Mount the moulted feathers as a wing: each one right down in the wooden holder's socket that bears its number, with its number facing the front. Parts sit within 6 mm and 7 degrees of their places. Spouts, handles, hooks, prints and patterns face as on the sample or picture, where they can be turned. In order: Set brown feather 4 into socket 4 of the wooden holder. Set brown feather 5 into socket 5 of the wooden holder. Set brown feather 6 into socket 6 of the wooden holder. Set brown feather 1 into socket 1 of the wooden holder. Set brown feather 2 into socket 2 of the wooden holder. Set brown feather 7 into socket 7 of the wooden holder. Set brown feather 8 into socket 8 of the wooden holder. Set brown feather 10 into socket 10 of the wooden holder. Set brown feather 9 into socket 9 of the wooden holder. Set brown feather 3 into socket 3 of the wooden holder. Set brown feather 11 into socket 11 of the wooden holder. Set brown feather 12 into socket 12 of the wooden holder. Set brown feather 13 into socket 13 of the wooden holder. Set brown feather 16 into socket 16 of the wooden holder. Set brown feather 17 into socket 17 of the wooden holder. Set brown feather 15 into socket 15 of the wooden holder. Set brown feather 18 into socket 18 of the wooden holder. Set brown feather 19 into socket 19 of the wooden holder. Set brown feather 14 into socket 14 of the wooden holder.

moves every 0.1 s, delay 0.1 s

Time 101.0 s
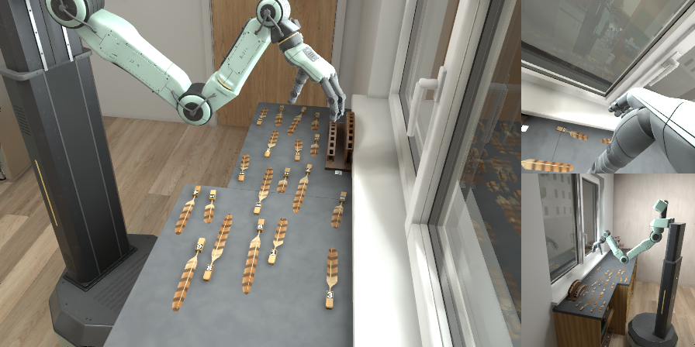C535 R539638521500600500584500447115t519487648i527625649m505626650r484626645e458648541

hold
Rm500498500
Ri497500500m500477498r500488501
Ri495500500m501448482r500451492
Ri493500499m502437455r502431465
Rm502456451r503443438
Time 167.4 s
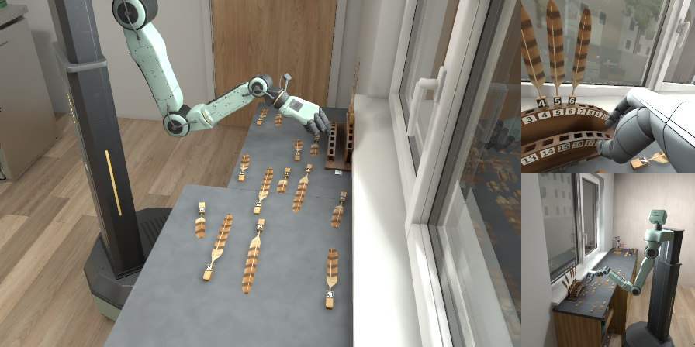C535 R554698588547587515569474432016t519532649i520581650m508552589r487548580e432700612

R486514460497480519500
R485519456497479520500
R485522460498482517500
R488522469498488512500
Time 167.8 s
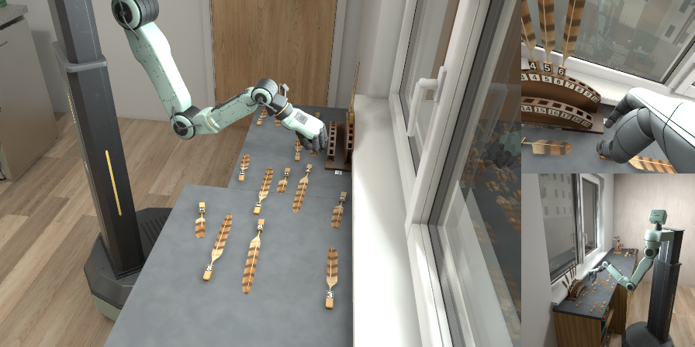C535 R546706570515597521590495457016t519532649i520581650m508552589r487548580e442695599

R492520482498493507500
R496516492
R499510498
hold
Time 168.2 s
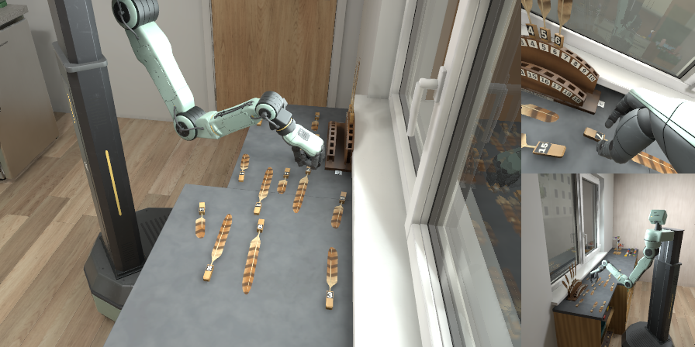C535 R543714563505598520594502466016t519532649i520581650m508552589r487548580e442694597

R500500500
R500500500
Rt500502500
R500506501t500505500i500496500
R501512501t500506500
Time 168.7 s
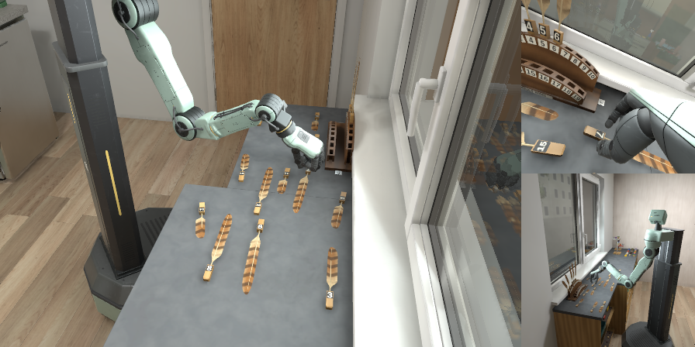C535 R543715563505598520594502466013t519534649i520580650m508552589r487548580e442694597

R501512501t500505500i500496500
R500506500t500505500i501495500
R500502500t500505500
R500502500t500505500i501495500
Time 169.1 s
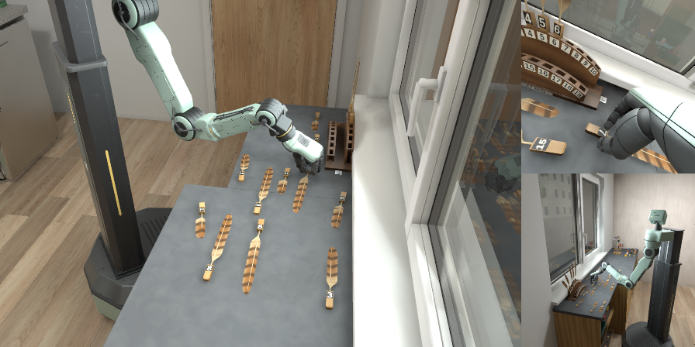C535 R543718563505598520594502466005t520539649i521575650m508552589r487548580e441695598

Rt500506500i500495500
R500503500t500503499i500498500
Rt501510496i501492497m500500498r500501498
R500503500t501517494i502486495m500500496r500500496
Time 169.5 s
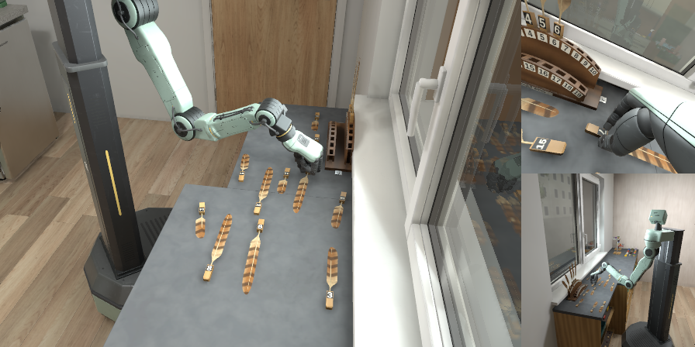C535 R543718563505598520594502466003t520541649i521573651m508552589r487548580e441695598

R500500500t501518494i503483494
R499497501i503483494m500500496r500500496
R500492501t502516495i503484495m500500496r500500497
R501488501t501510497i501490497m500500496r500500497
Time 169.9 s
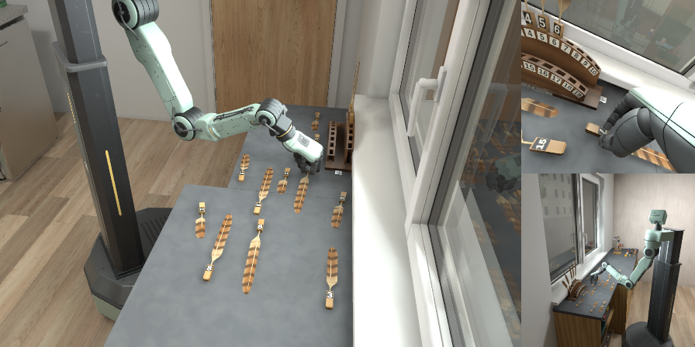C535 R543718563505598520594502466000t519543648i522572650m508552584r487548575e441695597

R503481504497498498500t501507498i501493498m500500496r500500497
R506475508494495495500m500500496r500501497
R509473514488489490500m500500496r500501497
R511474518482484486500m500500497r500501497
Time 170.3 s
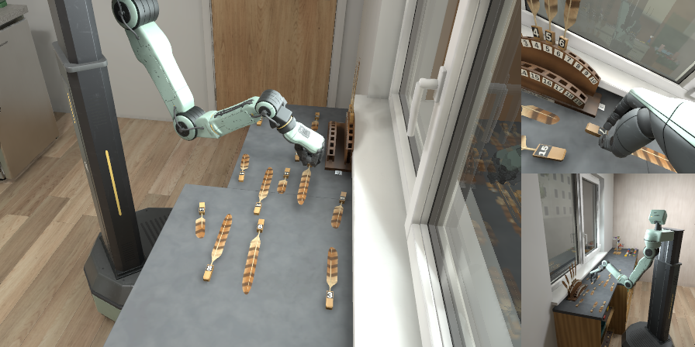C535 R545709565510599513596494471001t520542649i522572650m508553579r487549571e442695599

R512477520479482483500t501509497i501491497m500501497r499501498
R512479521478481482500t501511496i501489496r499502499
R511481520477480482500t502513496i502487496m500501499r500502499
R511482519477480481500t502515495i502486495
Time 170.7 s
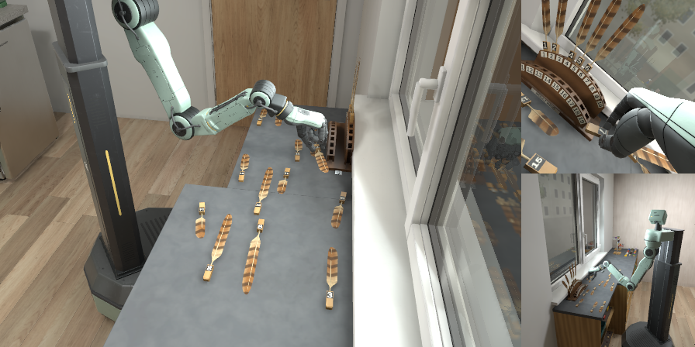C535 R552697574538591485592463510002t520542648i521572650m508554576r486551568e435698605

R511485517478480482500t502517495i503484495
R510487516480481483500i503483494
R510488514481483484500
R510489513482484484500
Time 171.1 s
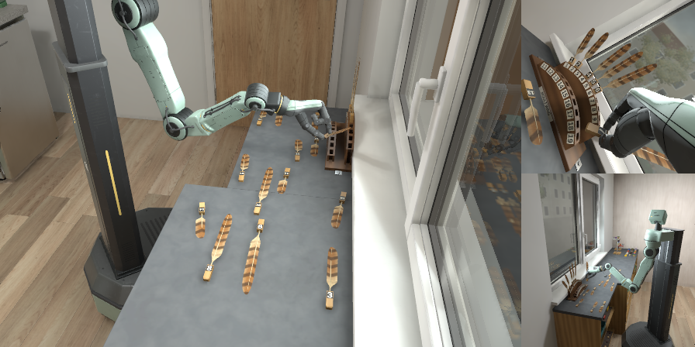C535 R557690580563574474575452544001t520543648i522572650m508554576r487552568e430701608

R510489513483484485500
R511489512483484486500
R512489512483485486500
R514490513483485486500
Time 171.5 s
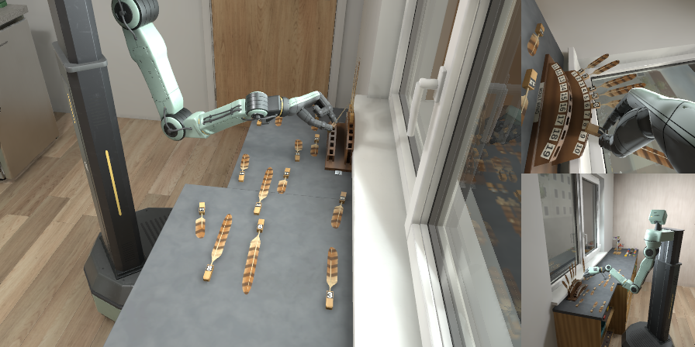C535 R563684585583550475551453573001t520543648i523572650m508554576r487552568e430700607

R516490514482485486500
R519492513483485487500
R522498511486488489500
R522504509490491492500
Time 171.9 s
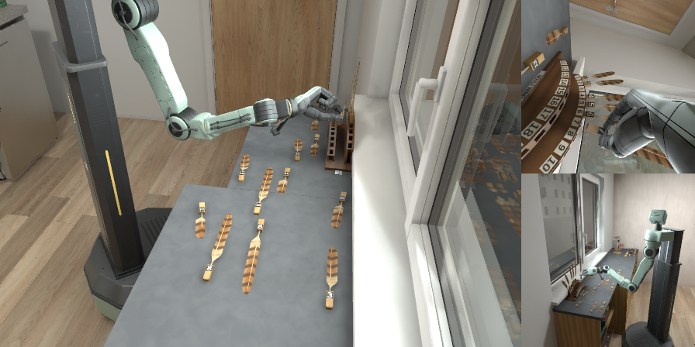C535 R572680592596524485522468592001t520543648i523572650m508554576r487552568e437697604

R517507505t502513496i501486495
R511507502t502511497i501488496
Rt502507498i500492498
R500501500
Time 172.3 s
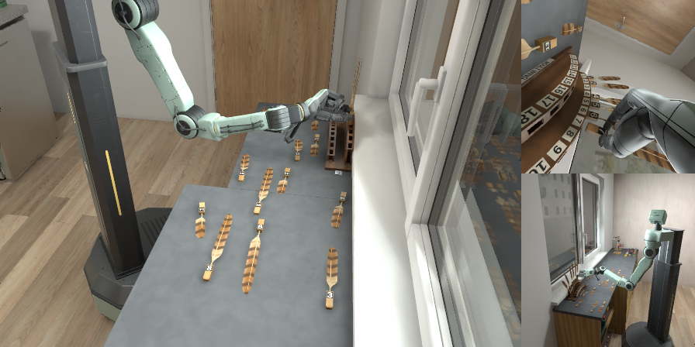C535 R578682594597521488517472594002t520542649i522572650m508554576r487552568e442696603

hold
hold
R500503499500498498500
R500506498501497497500
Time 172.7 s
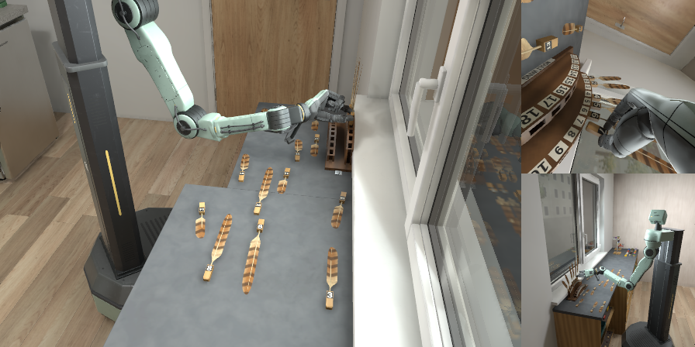C535 R578682594597520489517471594002t521542649i521573650m508554576r487552568e442696603

R500508499502498498500
R500508501501499499500
hold
Rt501509498i502490497
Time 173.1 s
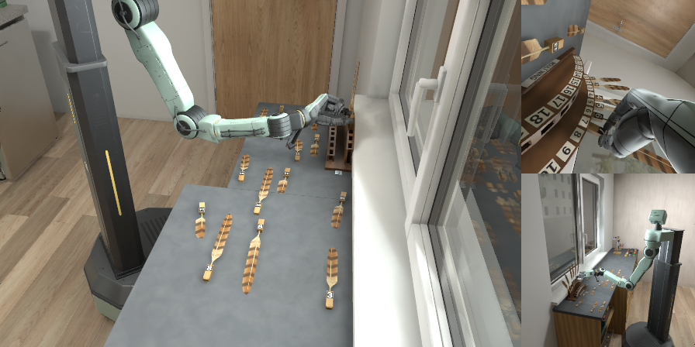C535 R578685594598517492513470594002t520542649i521573650m508554576r487552568e441696603

R500502501t501511497i502488496
Rt501513496i502486495
Rt501515495i502484494
R500502501
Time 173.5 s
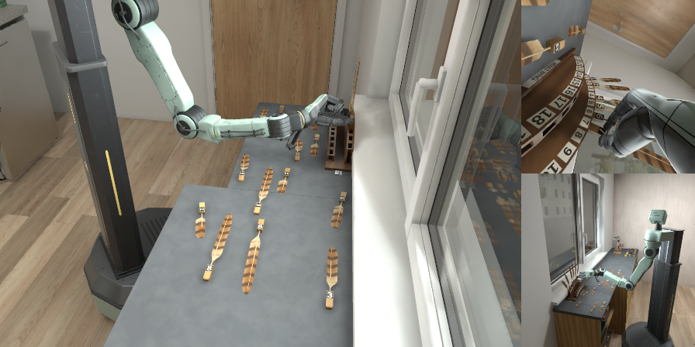C535 R578685594598517492513470594002t520542649i521572650m508554576r487552568e441696603

R500504501
R501506501
R501508501499500501500i502485495
R501510502t502513496
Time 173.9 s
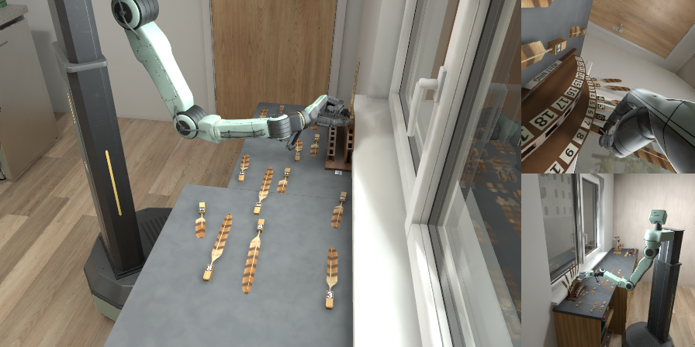C535 R578687594598518492513470594001t519543648i521572650m508554576r487552568e441696603

R501511502498500502500
R501508502
R501505501
Rt504512496i502486495
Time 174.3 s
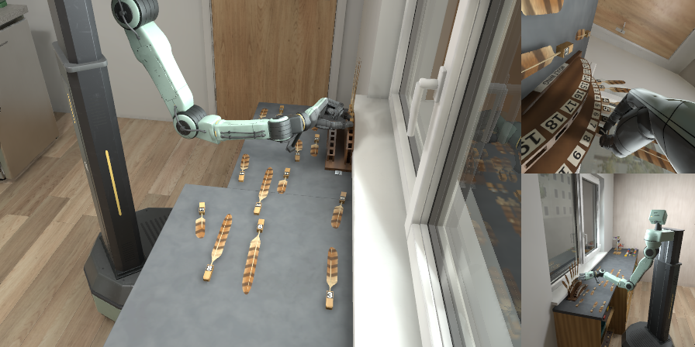C535 R578690595598519491514472595001t518543648i521572650m508554576r487552568e441696603

hold
hold
Ri502486496
R502504499
hold
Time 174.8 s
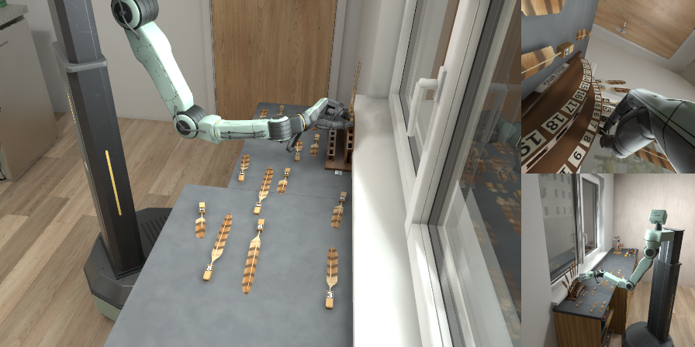C535 R578690595598519491514472595001t518543648i521573650m508554576r487552568e441696603

R501503499500500501500
R501503500
hold
Rt504509498i502489497
Rt501503499i500496499
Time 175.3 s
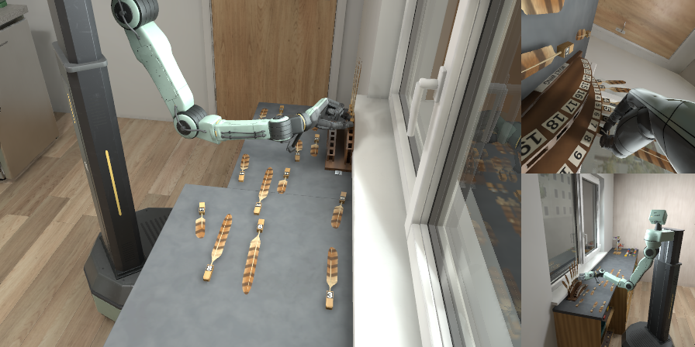C535 R578690595598519492514472595001t518543648i521573650m508554576r487552568e442696603

R499503499t500499500i500501500
R497503499
R495501499t500499500
R491498498t500499500i500500499
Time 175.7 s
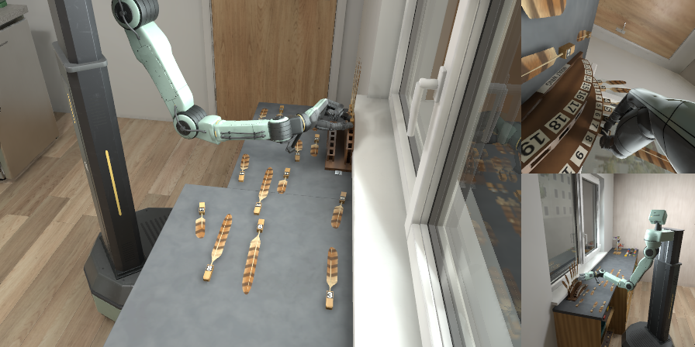C535 R578691595598520492514472595003t518542648i521575651m508554576r487552568e440696603

R486497495t500497500i500502499
R478498486500501500500t501492500i499506500m500499503r500499503
R470500476501502501500t501491500m500500505r500499506
R464501465503505503500t501493500m500499509r500499506
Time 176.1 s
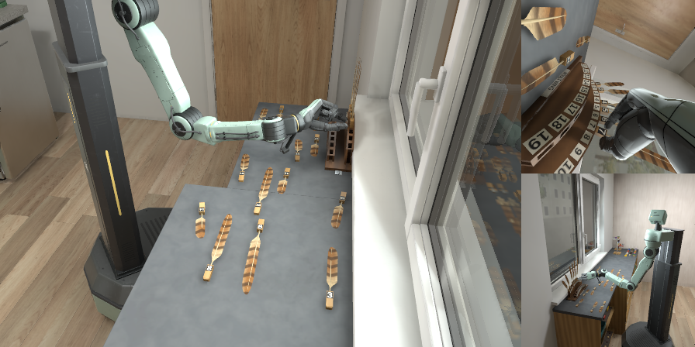C535 R570690590598520490515472595010t518537648i520579650m508553578r487551569e434699603

R462502457505509505500r500499506
R461504452506512506500t501499501m500501505r500498505
R461505451507514507500m500500503r500498505
R462504450508515508500t501500500m500500503
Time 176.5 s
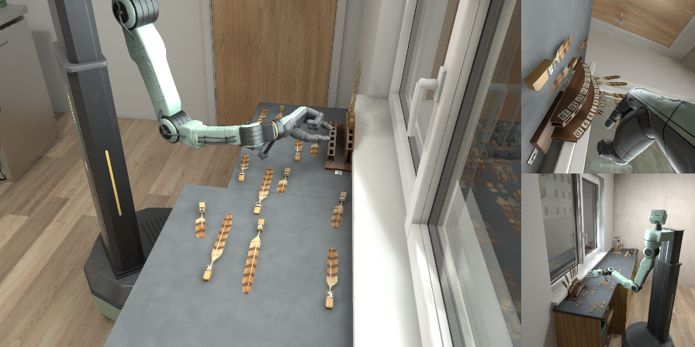C535 R553692570593529479530466589016t519532649i520581650m508553586r487549577e423701604

R464504450508516509500
R464505449508518510500m500500502
R464505449509519510500
R465505449509519510500
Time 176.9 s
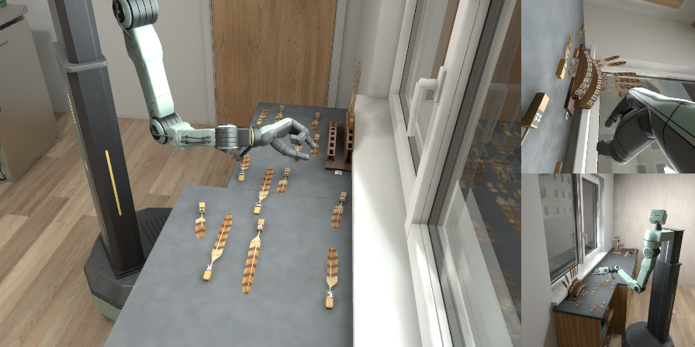C535 R534695545579547460559462571016t519532648i520581650m508552589r487548579e417703604

R465505448509519511500
R465504448509520511500
R465505447510520511500
R466505447510520511500
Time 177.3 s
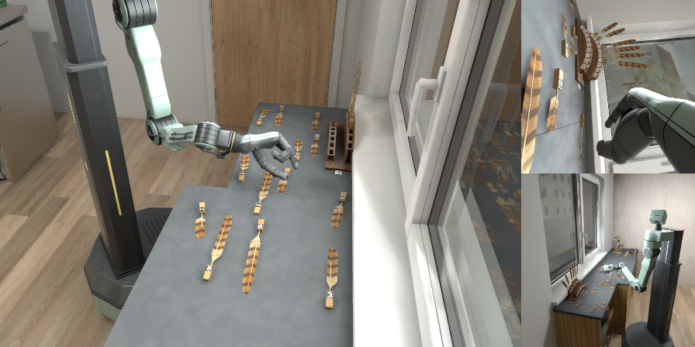C535 R520698525560562450579464549016t519532648i520581650m508552589r487548579e417702599

R466505447509520511500
R466505446509520511500
R466506446509519511500
R466506446508518510500
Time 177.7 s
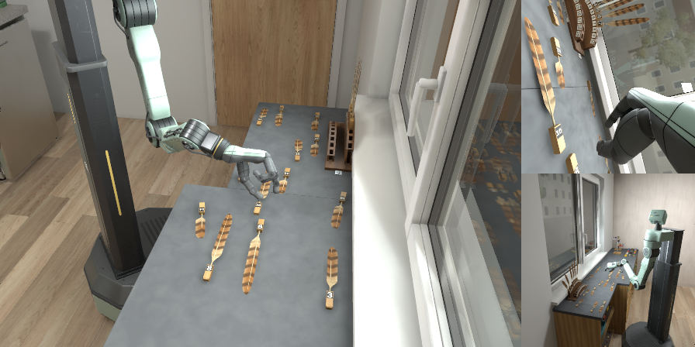C535 R504701501534578447594472520016t520532648i520581650m508552589r487548579e419698588

R466507446508518510500
R466507446508517509500
R466508446507516509500
R466509446506514508500
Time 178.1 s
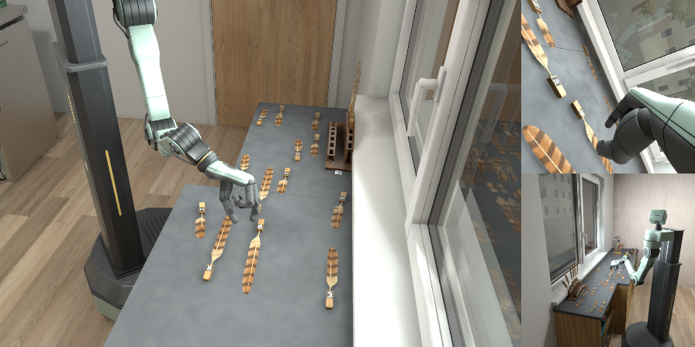C535 R488705478510587452599485492016t520532648i520581650m508552589r487548579e421692574

R467510448505512507500
R470512456503508505500
R476514465502505503500
R486514479
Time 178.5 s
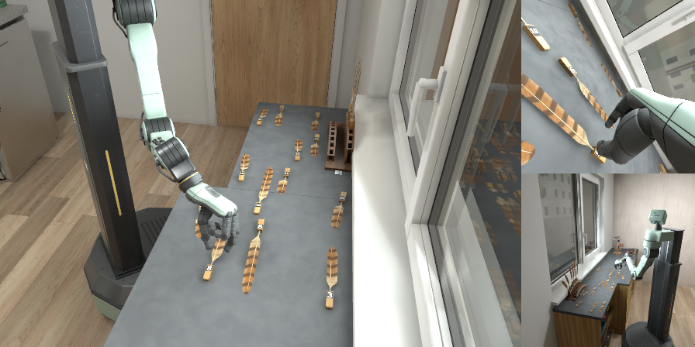C535 R472711456494591459597495476016t520532648i520581650m508552589r487548580e420684561

R494511490
R498507498
hold
R500500500
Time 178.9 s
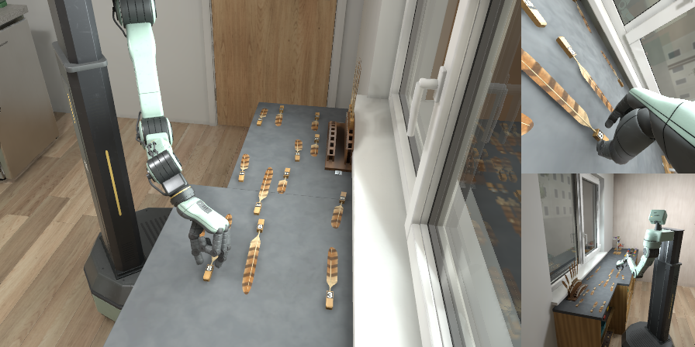C535 R470715454494591458597496476016t520532648i520581650m508552589r487548579e420684560

hold
R501501500500501500500t500501500i500498500
R501507500t500504500i501494500
R501513501500501500500
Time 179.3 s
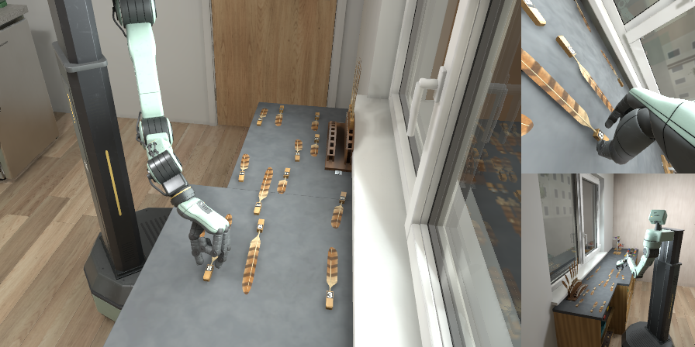C535 R471716454493591458597496475013t520533648i520579650m508552589r487548580e420684560

R500511501t500504500i501494500
R500505500t500503500i501495500
Rt500503500i500495500
Rt500504500i500495500
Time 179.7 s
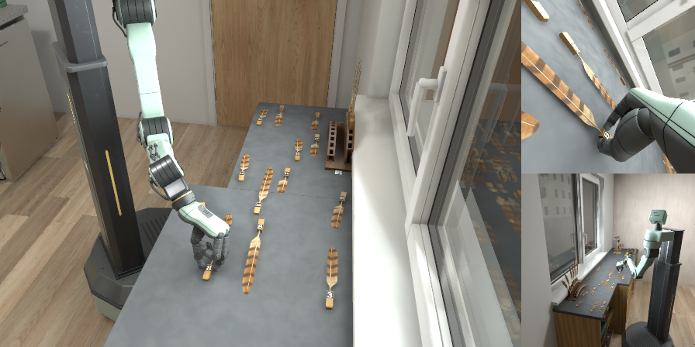C535 R471718454493591458596496474007t519537649i522572650m508553589r487548580e420684561

R501503499t500504500i500495500
Rt501500500i501498500
Rt502507498i501493497m500500499r500500499
Rt502514496i502487495m500500496r500500497
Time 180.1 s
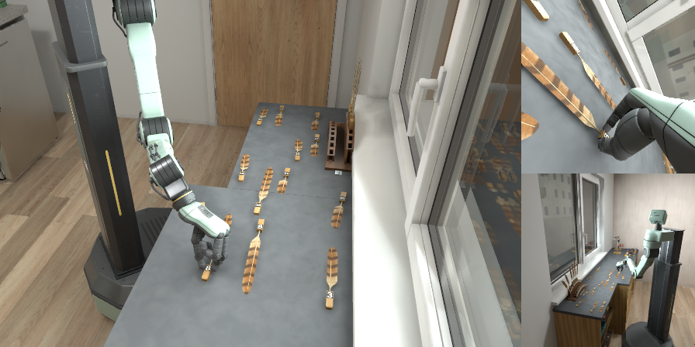C535 R471718454493591458596496474005t518537649i522569650m508553589r487548579e420684561

R500500500t503519494i503483493r500500496
R500497500i503485494m500500496r500500496
R501491501t503516496i502487496m500500496r500500497
R503486504t502510498i501492498m500500496r500500497
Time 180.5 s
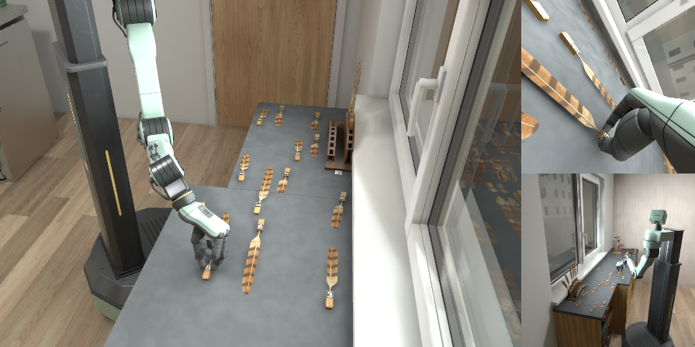C535 R471717454493591459597496474003t519539648i522568650m508553583r487548574e420684561

R510482513500501499500t502507498i500494498m500500496r500500497
R518480524502503498500i501492497m500500496r500501497
R527479534505506495500t502508498r500501497
R532481542508509492500t502510498i502490497m500500497r500501497
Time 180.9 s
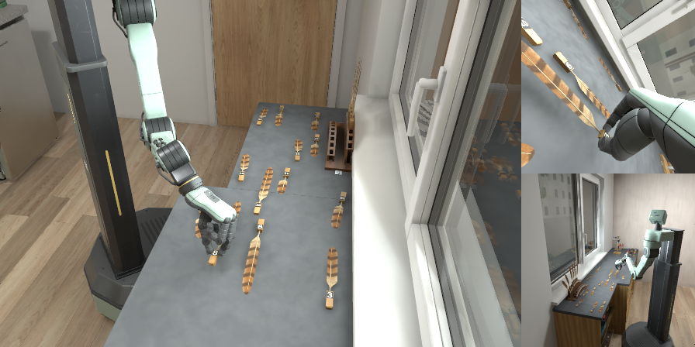C535 R478708464495592462595493469003t519538648i522568650m508553578r487549571e423687566

R535482545511512489500t502512497i502488496m500501497r500501498
R535484546513514487500t501514496i502487495r500501498
R536485547514515486500t502516495i502485494r499502499
R535486547515516485500t502518495i503484494
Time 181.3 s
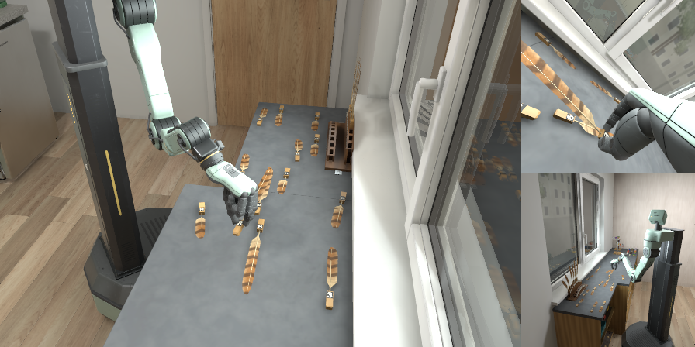C535 R494701485507597479584483449003t519539648i522568650m508554576r486551568e427691575

R535487547516517484500
R535487547517518484500
R534488546517519484500t502517495i502483494
R533489545516518483500
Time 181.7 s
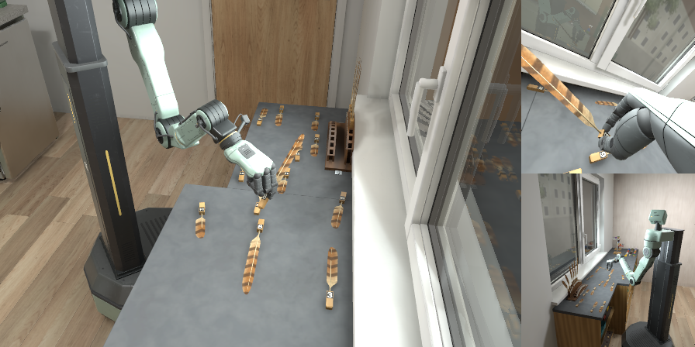C535 R510695507527596498562481424003t519539648i522569650m508554576r486552568e429695585

R533490545516518483500
R532490544517518484500
R532490544516518484500
R532492544516517484500
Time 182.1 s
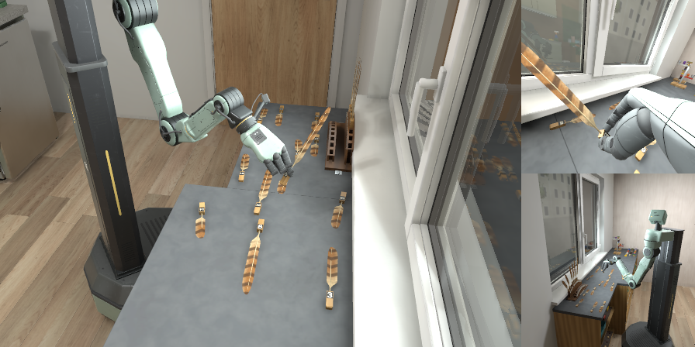C535 R526691527551586509534490406003t519539648i522569650m508554576r486552568e431698595

R532492545515517484500
R532492545515517484500
R533492545515516484500
R534493546515516485500
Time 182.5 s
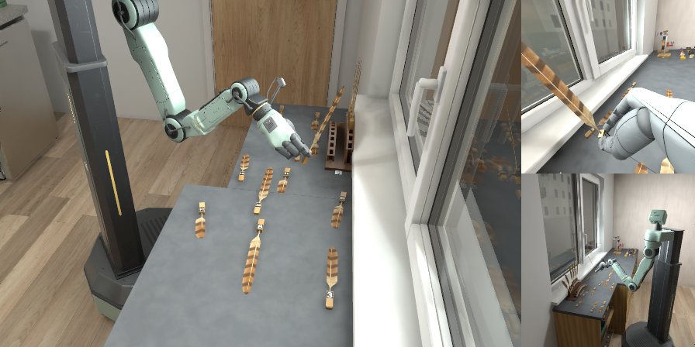C535 R541686547572568511508507401003t519539648i522569650m508554576r486552568e433699604

R535493548515516486500
R537493549514515486500
R538493549513514487500t502513496i502486495r500500499
R539495548512513488500t502508498i501492497
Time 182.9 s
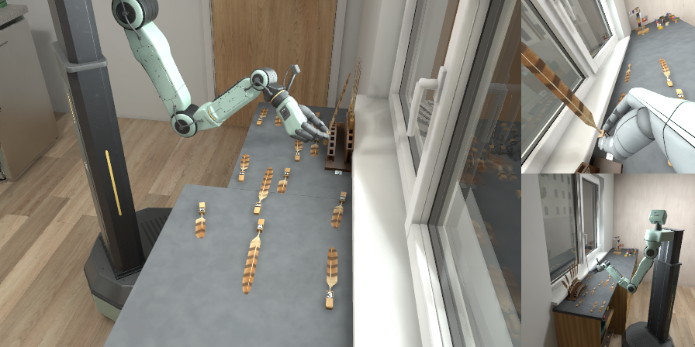C535 R558682568587550504489528405003t519539648i522569650m508554576r486552568e440697612

R538497544510510490500t502507498
R535501535506506494500i501493498
R529505525503503497500
R520507514t501509497i501491497
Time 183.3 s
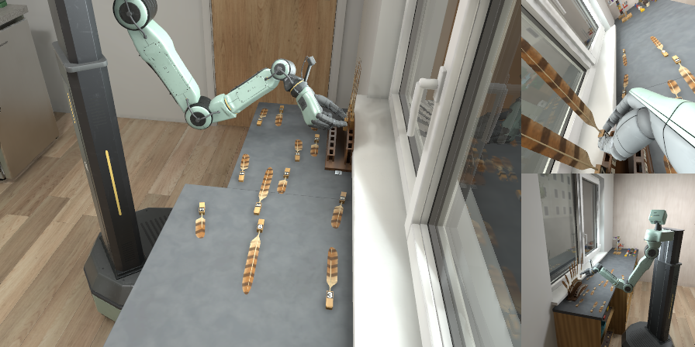C535 R573682584591541498481538410004t520539648i521569650m508554576r486552567e450693618

R512507506i502490497
R505504501500500500500t501507498i501492497
hold
hold
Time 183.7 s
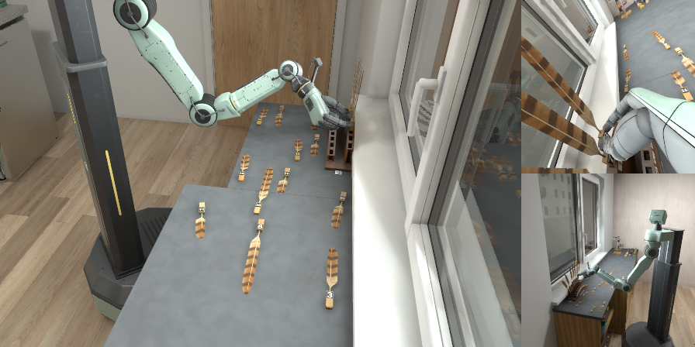C535 R577684585592540498481539410004t519539648i522569650m508554576r486552567e452692619

hold
hold
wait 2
R499501499499501498500
R498502498499501497500
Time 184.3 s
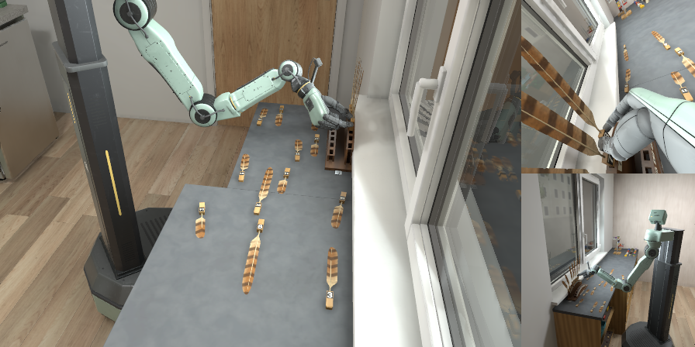C535 R576685585592539497481538409004t519539648i522569650m508554576r486552567e451692619

R499504499
R500505501
R500507502
R500507503
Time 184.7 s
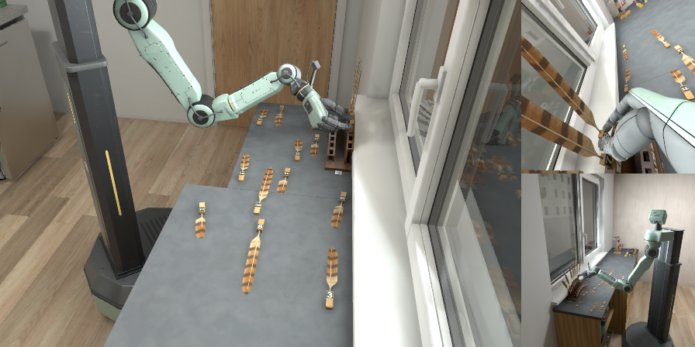C535 R576687585592538497482538410004t519539648i522569650m508554576r486552567e450693619

R500504502
hold
hold
R500502501
R501504501
